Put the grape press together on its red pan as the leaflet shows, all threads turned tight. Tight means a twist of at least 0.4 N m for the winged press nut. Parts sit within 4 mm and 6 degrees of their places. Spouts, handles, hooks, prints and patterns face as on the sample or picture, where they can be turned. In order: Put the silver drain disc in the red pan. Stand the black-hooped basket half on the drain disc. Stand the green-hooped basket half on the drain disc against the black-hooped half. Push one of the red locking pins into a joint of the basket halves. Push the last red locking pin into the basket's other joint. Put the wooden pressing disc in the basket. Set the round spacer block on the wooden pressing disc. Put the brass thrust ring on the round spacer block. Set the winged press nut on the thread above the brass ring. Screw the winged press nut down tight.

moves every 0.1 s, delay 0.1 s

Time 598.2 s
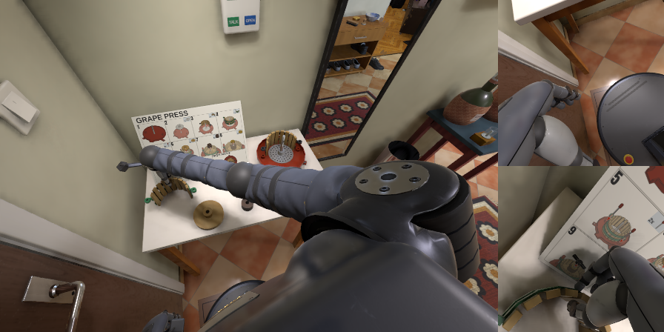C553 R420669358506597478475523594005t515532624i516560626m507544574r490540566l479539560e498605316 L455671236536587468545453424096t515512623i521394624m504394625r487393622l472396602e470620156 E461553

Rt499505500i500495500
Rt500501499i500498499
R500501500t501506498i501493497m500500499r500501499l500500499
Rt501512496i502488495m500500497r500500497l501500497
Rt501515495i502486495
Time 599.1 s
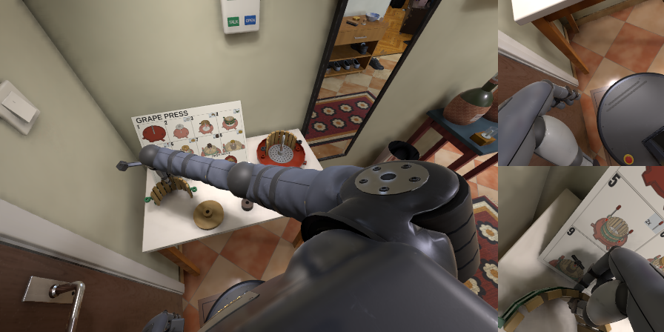C553 R420668358506597478474522594000t515535624i516557625m507544569r490540561l480539555e499605316 L455671236536587468545453424096t515512623i521394624m504394625r487393622l472396602e470620156 E461553

R515476502500485500500
R530475505500479500500m500500497r500501497l500501498
R541477507499475500500
R548478509499473499500m500500497l500501498
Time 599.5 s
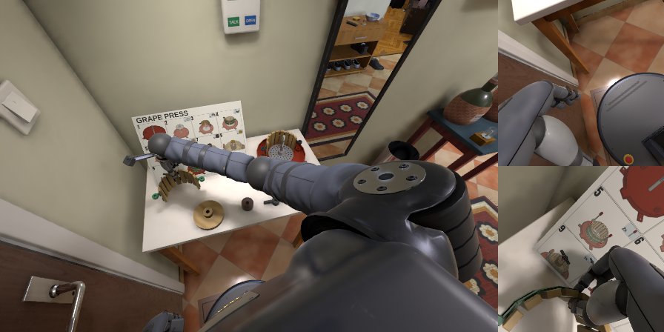C553 R430658360511598481452522585001t515535624i516556625m507544566r491540558l479540553e511608323 L455671236537587468545453424096t515512623i521394624m504394625r487393622l472396602e471620156 E461553

R549478509500473499500r499501499
R549479509500473500500
R549480509499473500500m500501499r499501499l500501499
R550480509499473500500
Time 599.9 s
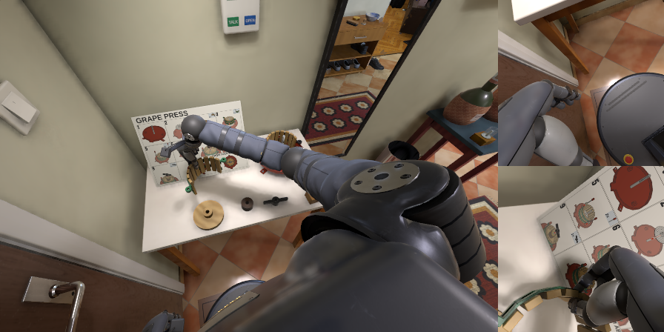C553 R451648364518598487423522560001t515535624i516556625m507544564r490541557l478541551e535607331 L455671236536587468545453424096t515512623i521394624m504394625r487393622l472396602e470620156 E461553

R550479509499473500500
R550479509499473500500r500502499
R550479509499473499500
R549480509499473499500
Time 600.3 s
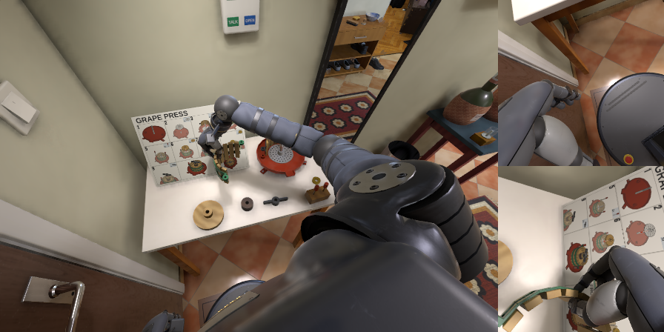C553 R473639367521598495406522524001t515535624i516556625m507545563r490543556l478542551e555600335 L455671236536587467545453424096t515512623i521394624m504394625r487393622l472396602e470620156 E461553

R548479510500473500500
R548479510500473500500
R548480509499473499500
R547480509499473499500
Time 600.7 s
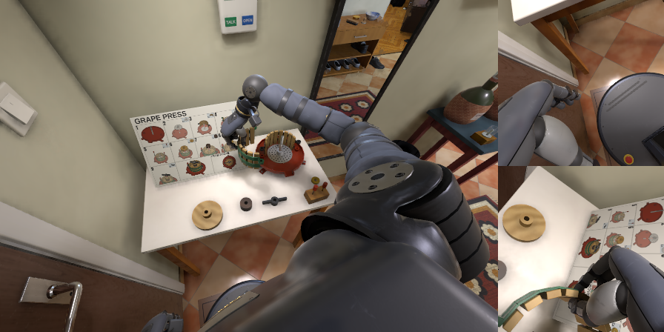C553 R493630371521598504404522485001t515535624i516556625m507545563r490543555l478542550e569591336 L453671235536587468545453424096t515512623i521394624m504394625r487393622l472396602e467620155 E461553

R545479509499473499500
R542480509500473499500
R539481509500473499500
R534485508500474499500
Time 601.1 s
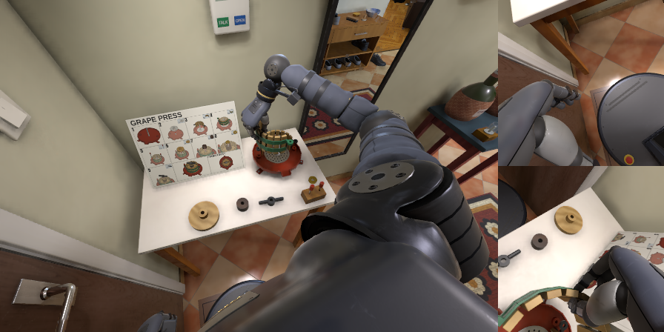C553 R510621374518598513417522448001t515535624i516556625m507545563r490543555l478542550e570582335 L447671235536588468545453424096t515512623i521394624m504394625r487393622l472396602e458621155 E461553

R531491507500474499500
R532500507499474499500
R532508507499474499500
R529517506500474499500
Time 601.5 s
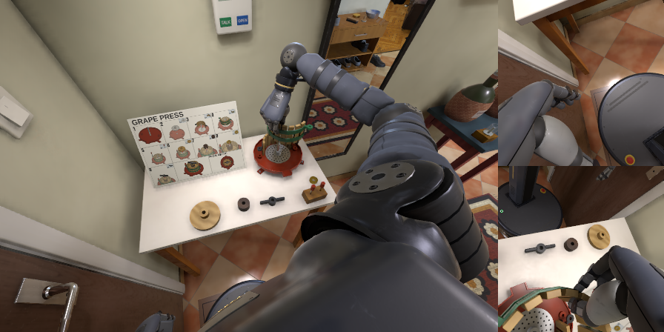C553 R527618378512598518444522420001t515535624i516556625m507545563r490543555l478542550e578577335 L447671235537587468545453424096t515512623i521394624m504394625r487393622l472396602e460621155 E461553

R524523505500473499500
R516531504500473499500
R508537502500474499500
R502544501500474499500
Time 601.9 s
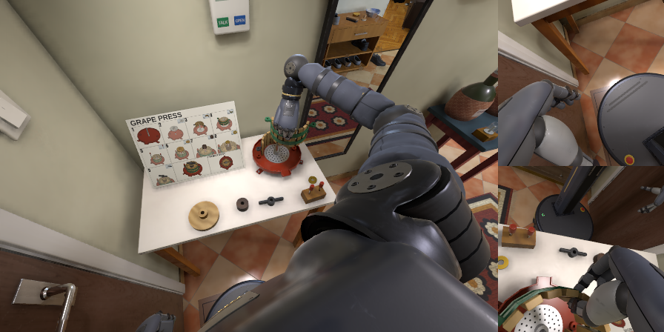C553 R535629379504597522480522405001t515535624i516556625m507545563r490543555l478542550e577577334 L446671235536588468545453424096t515512623i521394624m504394625r487393622l472396602e458621155 E461553

R500548501500474500500
R500545501500477500500
R501539500500482500500
R499528500500487500500
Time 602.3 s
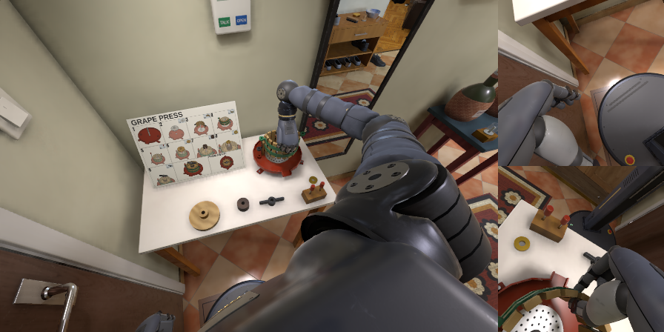C553 R536648380496597522514522404001t515535624i516556625m507545563r490543555l478542550e574584333 L447671235536587468545453424096t515512623i521394624m504394625r487393622l472396602e459621155 E461553

R498517500500492499500
R497507500
R497502500500499500500
R498501500
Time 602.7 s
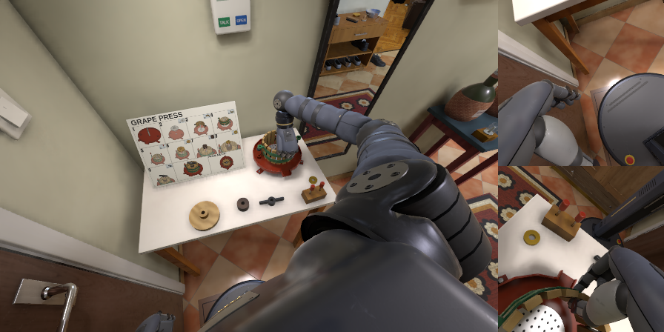C553 R536654379495598522524522406001t515535624i516556625m507545563r490543555l478542550e572587333 L447671235536587468545453424096t515512623i521394624m504394625r487393622l472396602e459621155 E461553

hold
hold
hold
R499501500
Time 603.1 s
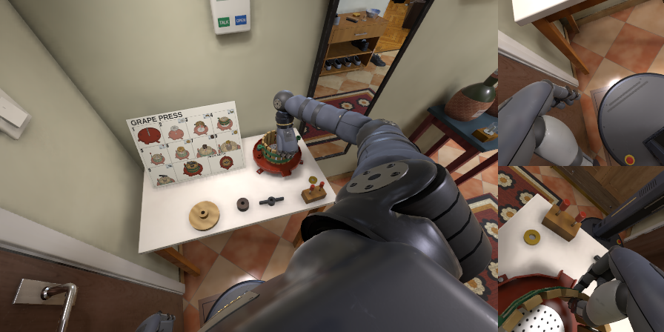C553 R536654379494597521525522406001t515535624i516556625m507545563r490543555l478542550e571587333 L447671235536587468545453424096t515512623i521394624m504394625r487393622l472396602e459621155 E461553

R500501501
R500501501
hold
hold
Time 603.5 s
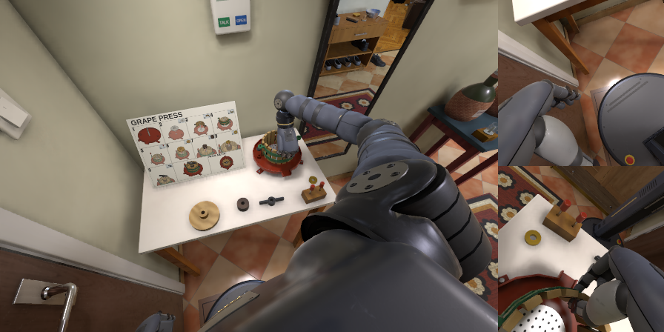C553 R537654380494597522525522406001t515535624i516556625m507545563r490543555l478542550e571587333 L447671235536587468545453424096t515512623i521394624m504394625r487393622l472396602e459621155 E461553

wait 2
Re511499494
Re510505491
Re508509490
Re507510489
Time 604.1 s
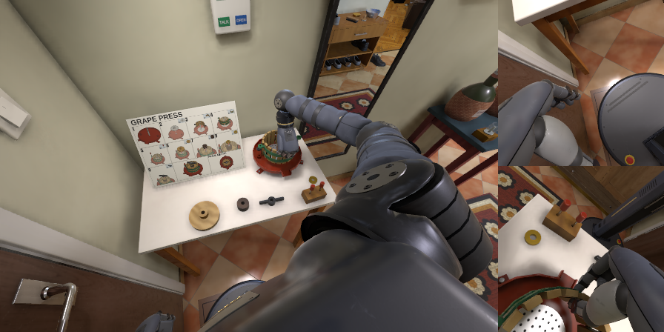C553 R537654380494597522525522406001t515535624i516556625m507545563r490543555l478542550e571589332 L447671235536587468545453424096t515512623i521394624m504394625r487393622l472396602e459621155 E461553

Re506510489
hold
hold
hold
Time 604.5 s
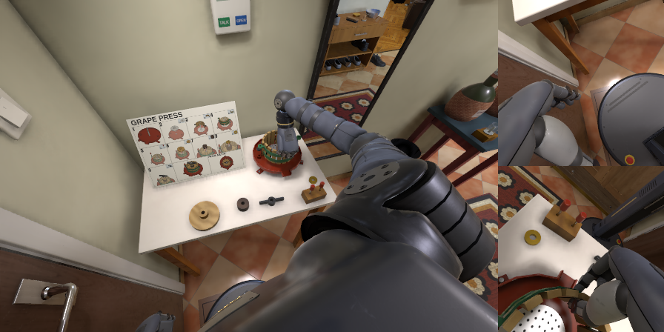C553 R537654380494598521525522406001t515535624i516556625m507545563r490543555l478542550e569595330 L447671235536587468545453424096t515512623i521394624m504394625r487393622l472396602e459621155 E461553

R498504502
R497507504t502514495
R496511506e506493501
R496513508500501500500e505491503
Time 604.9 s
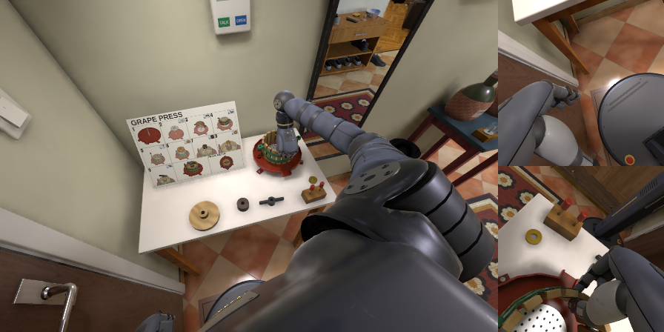C553 R536656380494598521525522406001t515535624i516556625m507545563r490543555l478542550e568595330 L447671235536587468545453424096t515512623i521394624m504394625r487393622l472396602e459621155 E461553

R497512507e506492503
R497511505e506494501
R498508503e508495499
R498506501
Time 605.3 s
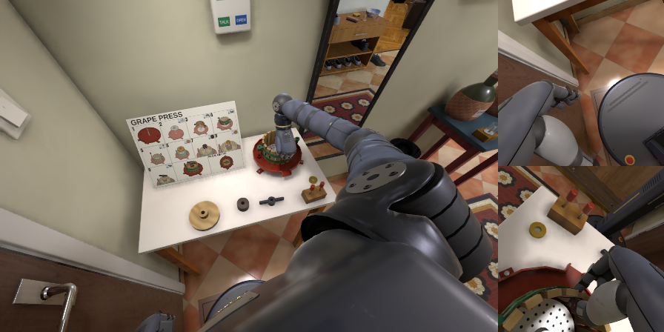C553 R536660383495598521524522405001t516535624i516556625m507545563r490543555l478542550e565594332 L447671235536587468545453424096t515512623i521394624m504394625r487393622l472396602e459621155 E461553

R498504500
hold
hold
R498503500t501507498i501493498
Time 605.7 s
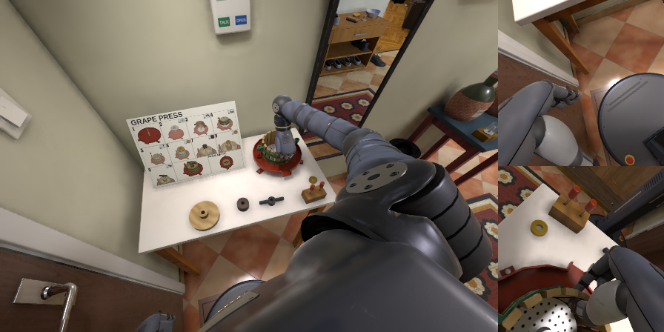C553 R536661384494597522524522405001t516535624i516556625m507545563r490543555l478542550e565594333 L447671235536587468545453424096t515512623i521394624m504394625r487393622l472396602e459621155 E461553

Rt500501500i500499500
Rt500499500i500502500
Rt500498500i500503500
Rt500497500i499504500
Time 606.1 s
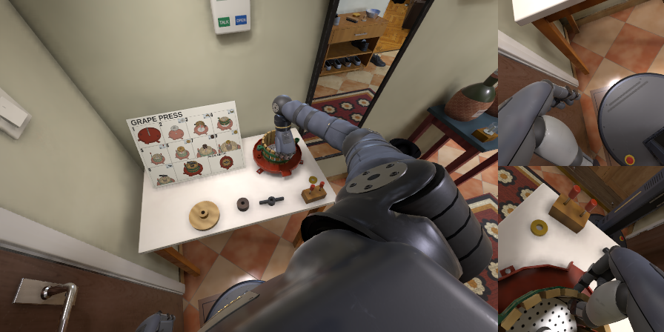C553 R536661384494597522524523405004t516532624i516558625m507545563r490543555l478542550e565594333 L447671235536587468545453424096t515512623i521394624m504394625r487393622l472396602e459621155 E461553

Rt500493500i499509500m500500502r500499502l500499501
Rt499484500i499516500m500501504r500496504l501498505
Rt500487500i500515500m500500505r500499505l500499504
Rt500492500m499498507r500499503l501498504
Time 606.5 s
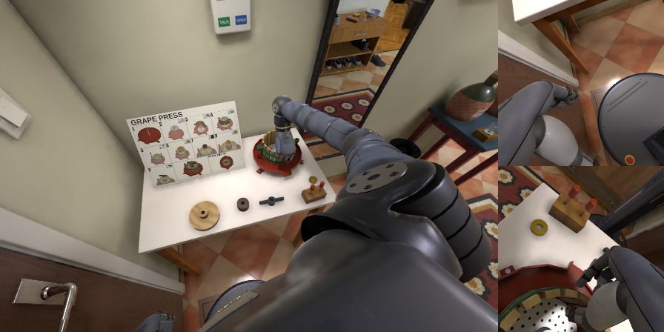C553 R536662384494597522524522405022t515521625i515571626m507546566r490541559l478540554e565594333 L447671235536587468545453424096t515512623i521394624m504394625r487393622l472396602e459621155 E461553

Rt500498500m499498507r500501504l501499504
Rl501500504
Rr500501503
R499498500r500500502l500500502
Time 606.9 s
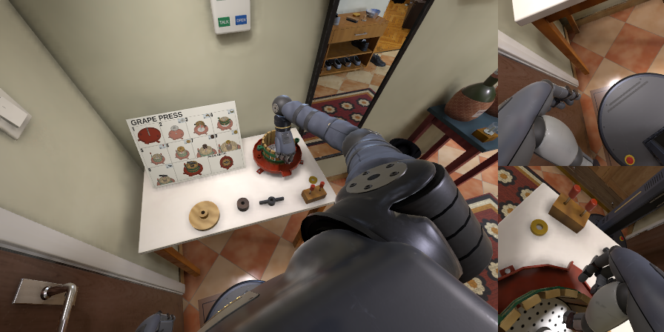C553 R536662384494597522524522405028t515517625i515577626m506543574r490541563l479539558e565594333 L447671235536587468545453424096t515512623i521394624m504394625r487393622l472396602e459621155 E461553

R499493500
R498486500500503500500r500499501
R497477500499508500500r500499501e519481501
R498476499498517500500e520480501
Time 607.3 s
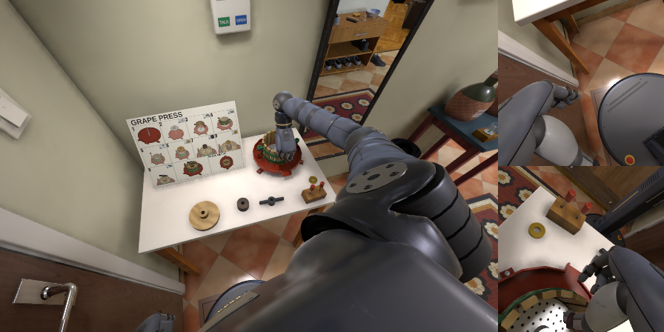C553 R536657383495597522520522405028t515517625i515577626m506543574r490541565l479539560e566593333 L447671235536587468545453424096t515512623i521394624m504394625r487393622l472396602e459621155 E461553

R500482498498526500500
R503492495498532500500
R506497493498534501500
R507500491498534501500
